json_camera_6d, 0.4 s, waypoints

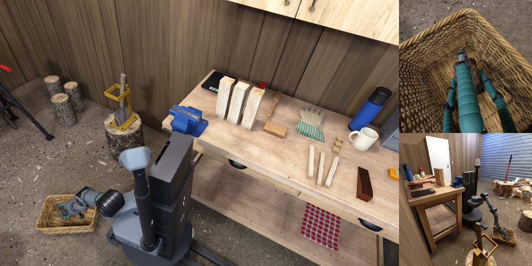R -959 546 1707, -75 32 59, -9 -92 38, 78. Base. Camera 1753, 9 -69 -72
{"arm": {"position": [-0.959, 0.546, 1.707], "rotation": [-0.660, -0.233, -0.714, -0.091, -0.919, 0.385], "gripper": 0.078}, "base": [0.000, 0.000, 0.000]}

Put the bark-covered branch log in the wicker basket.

{"arm": {"position": [-0.959, 0.550, 1.712], "rotation": [-0.660, -0.233, -0.714, -0.091, -0.919, 0.385], "gripper": 0.068}, "base": [0.000, 0.000, 0.000]}
